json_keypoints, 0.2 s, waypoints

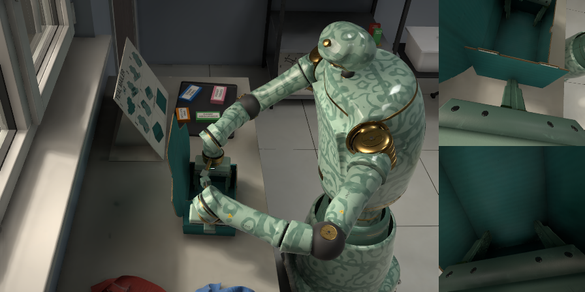R 532 21 735, 0 0 -100, 99 -16 0, 90. L 563 257 820, -5 -48 -88, -99 14 -2, 0. Base. Camera 688 1274 1941, -11 -77 -63, -99 11 4
{"right": {"points": [532.3, 21.3, 854.8, 478.1, 29.8, 734.8, 586.4, 12.8, 734.8]}, "left": {"points": [569.2, 314.7, 924.6, 552.9, 258.5, 819.3, 572.7, 255.7, 819.7]}, "base": [0.0, 0.0, 0.000]}

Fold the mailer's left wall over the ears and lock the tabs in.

{"right": {"points": [532.8, 20.6, 844.6, 477.6, 29.1, 725.0, 586.3, 11.7, 724.2]}, "left": {"points": [565.4, 283.2, 938.3, 551.0, 230.8, 830.7, 572.7, 227.7, 831.6]}}
